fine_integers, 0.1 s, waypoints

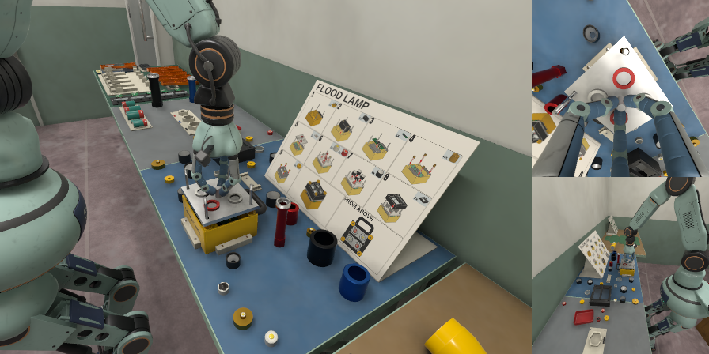R 319 -224 105, -2 -1 -100, -35 94 0, 9, tips 0 -11 146, 12 7 146, -10 5 146. Base. Camera 123 -700 459, 46 71 -53, 85 -52 5
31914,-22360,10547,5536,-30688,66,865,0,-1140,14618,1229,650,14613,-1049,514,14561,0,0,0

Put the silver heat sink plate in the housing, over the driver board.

31810,-22531,11347,5537,-30689,58,1446,0,-1542,14617,1584,852,14614,-1402,714,14561,23,0,0
